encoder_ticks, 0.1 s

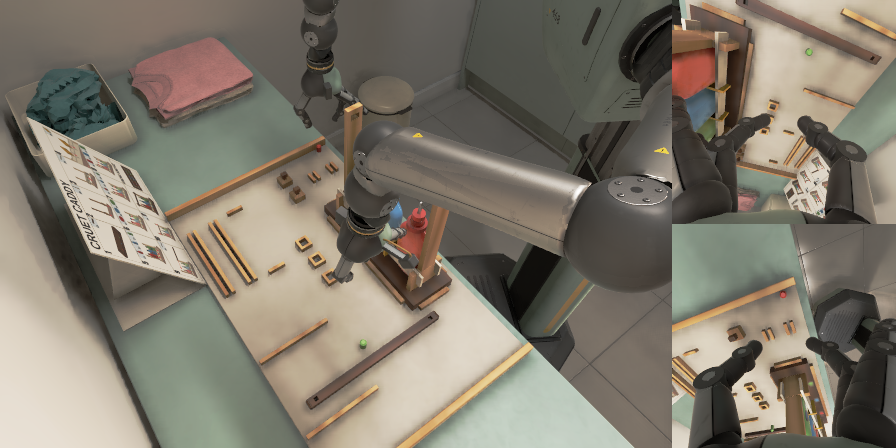R joints 97 32 -119 93 -64 4 -45, 551 -195 155, 1 1 -100, -96 -28 -1, 51, tips 0 -35 145, 23 100 132, 0 34 147, -23 102 129. L joints 105 52 -118 109 -65 4 13, 508 261 211, 5 -11 -99, 69 72 -4, 31, tips 0 25 145, 23 -102 129, 0 -24 146, -23 -99 132. Torso joints 844. Base. Camera 569 719 949, -3 -60 -80, -100 7 -1
3154,2413,700,3111,1316,2097,1534,51,0,-35,145,23,100,132,0,34,147,-23,102,129,3242,2636,708,3294,1308,2096,2194,31,0,25,145,23,-102,129,0,-24,146,-23,-99,132,844,0,0,2048

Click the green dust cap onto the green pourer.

3154,2413,700,3111,1316,2097,1534,51,0,-35,145,23,103,128,0,34,147,-23,103,129,3183,2643,682,3246,1343,2061,2136,31,0,25,145,23,-102,130,0,-23,146,-23,-103,128,844,0,0,2048
